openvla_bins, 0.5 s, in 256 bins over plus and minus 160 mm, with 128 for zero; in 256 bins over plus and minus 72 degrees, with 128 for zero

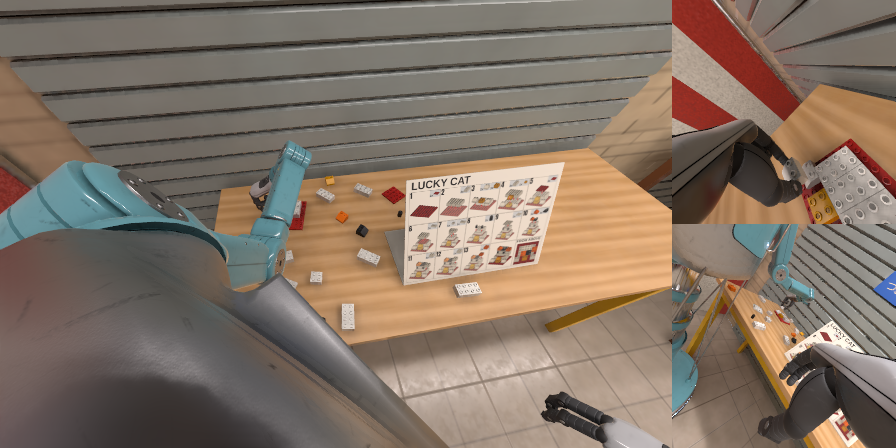R 371 335 384, -10 49 87, -57 -74 36, 60, tips 15 10 125, 21 84 126, 4 85 125. L -210 -51 777, 0 62 79, 100 -7 5, 15, tips 14 -27 125, 15 -68 126, 6 -45 63. Base. Head 45 52. Camera 660, 0 -61 -79

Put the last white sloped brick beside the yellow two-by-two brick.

128 128 128 128 128 128 158 128 128 128 128 128 128 128 128 128 128 128 128 128 128 128 1 128 128 128 128 128 128 128 128 128 132 107 118 128 128
